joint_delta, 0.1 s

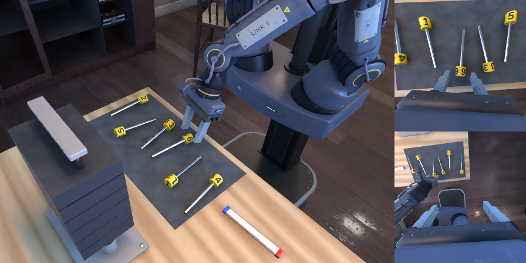R joints -15 15 16 60 -23 114 23, 407 -182 414, 0 0 -100, 0 -100 0, 110. L joints -27 42 2 106 -50 34 60, 477 13 34, 31 -4 -95, -13 -99 0, 50. Torso joints 447. Camera 866 430 601, -50 -51 -70, -75 66 6

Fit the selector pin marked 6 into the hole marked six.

L502518493492494487503496
